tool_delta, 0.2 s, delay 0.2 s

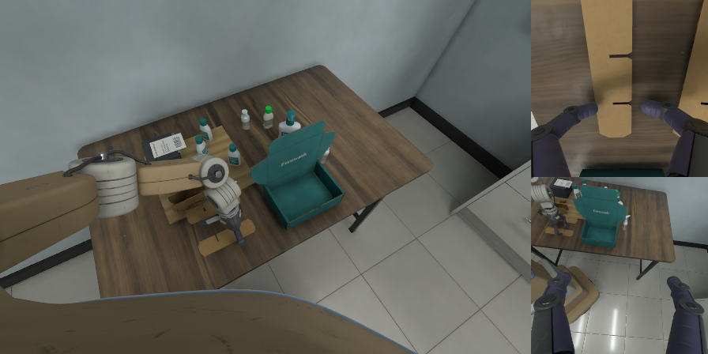R 433 317 105, -33 73 60, 85 -6 53, 126, tips 0 -74 146, 0 74 147. L -101 750 280, 1 100 -2, -47 2 88, 53, tips 0 35 134, 0 -35 134. Base. Head 12 57. Camera 761, 0 84 54, 100 0 0

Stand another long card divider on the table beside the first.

R500500500500500500500 L484495499498500500501t500499500i500500500 B500500500
